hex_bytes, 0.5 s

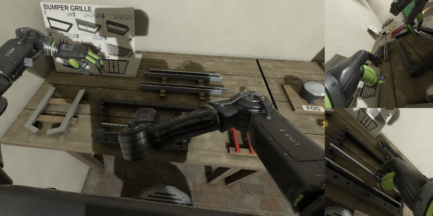R -60 496 255, 4 99 12, 6 -12 99, 0, tips 15 39 123, 23 53 125, 5 52 124, -10 43 56, -22 42 51. L -279 428 484, 42 91 2, -91 42 -6, 39, tips 15 -20 124, 24 -74 125, 7 -74 125, -10 -40 66, -22 -39 59. Base. Head 6 55. Camera 546, 0 82 57, 100 0 0

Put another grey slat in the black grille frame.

80C7EC87C800800800FFF8008008007FE7EE7F8800800800800800800800800800800800800800800800982800800800800800800800800800800800800800800800800800800800800
